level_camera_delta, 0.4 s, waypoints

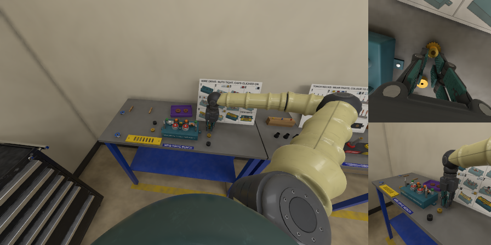R 175 672 627, 0 100 0, 99 0 -13, 17. Base. Head -35 45. Camera 702, 0 71 71, 100 0 0

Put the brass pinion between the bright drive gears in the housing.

R482407495500500500492 B500500500
